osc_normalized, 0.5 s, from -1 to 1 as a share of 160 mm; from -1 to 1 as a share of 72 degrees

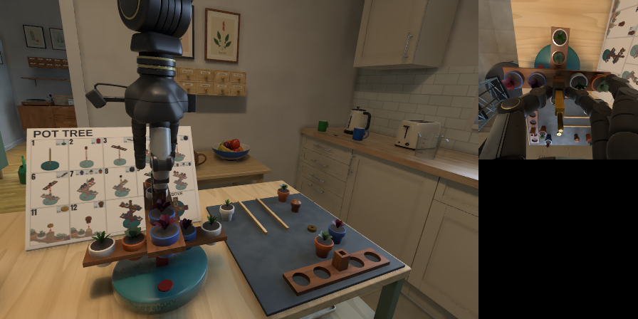R 705 249 230, 3 2 -100, 97 -25 2, 20, tips 0 -22 175, 30 94 176, 0 21 177, -30 95 176. Camera 285 389 399, 75 -59 -29, -60 -80 5

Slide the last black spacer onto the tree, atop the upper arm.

[-0.004, -0.014, 0.108, 0.014, -0.007, 0.006, 0.61, 0.000, -0.048, -0.004, 0.000, 0.014, -0.007, 0.000, 0.051, 0.002, 0.000, 0.013, -0.007]
